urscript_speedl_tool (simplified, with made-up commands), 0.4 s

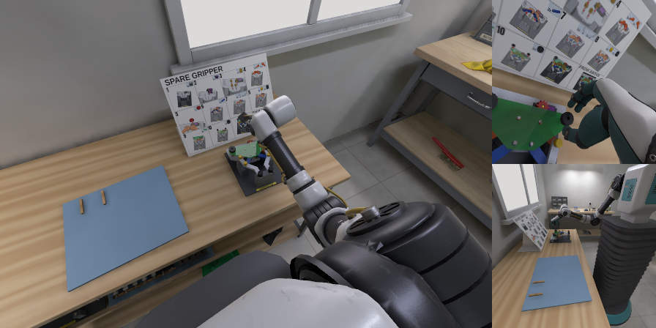R 70 592 574, 0 100 0, -12 0 99, 32, tips 14 23 124, 24 70 125, 6 70 125, -10 41 60, -22 41 54. Base. Head -31 53. Camera 1493, 0 80 59, 100 0 0

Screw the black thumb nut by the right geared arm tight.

speedl(in_tool([-0.082, -0.009, -0.053, 0.00, 0.00, 0.00]), a=5)
rq_move(110)
set_thumb([0.001, -0.023, 0.000])
set_index([0.000, 0.025, 0.000])
set_middle([0.001, 0.026, 0.000])
set_ring([0.000, -0.005, 0.008])
set_little([-0.001, 0.000, 0.005])
set_base([0.000, 0.000, 0.000])
set_head([0.00, 0.00])
